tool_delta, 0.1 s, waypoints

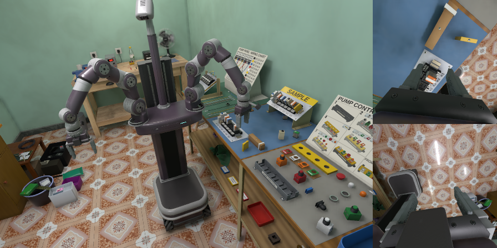R -598 636 874, 0 100 0, -95 0 -31, 94. L 267 668 1086, 0 100 0, -78 0 -63, 59. Base. Camera 776, -5 51 86, 99 10 0

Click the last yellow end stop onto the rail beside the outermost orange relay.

R500500500 L500500500 B570473497
